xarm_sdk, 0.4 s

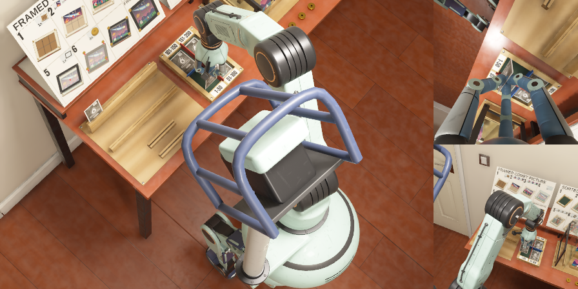R 401 -66 119, -13 -1 -99, 98 17 -13, 0, tips 0 -8 146, 6 5 145, -6 5 145. Base. Camera -124 543 1675, 20 -29 -94, -63 -77 10
arm.set_servo_cartesian([400.9, -65.5, 118.7, -172.7, -0.5, 99.8])
arm.set_gripper_position(0)
arm.move_thumb(0.0, -7.5, 145.8)
arm.move_index(6.2, 4.7, 145.0)
arm.move_middle(-6.1, 4.7, 145.2)
base.move(0.0, 0.0, 0.0)

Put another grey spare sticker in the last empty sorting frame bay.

arm.set_servo_cartesian([397.7, -80.6, 80.3, -172.5, -0.1, 99.9])
arm.move_thumb(0.0, 0.4, 141.8)
arm.move_index(-1.4, -0.8, 139.9)
arm.move_middle(1.5, -1.3, 140.0)
base.move(0.0, 0.2, 0.0)
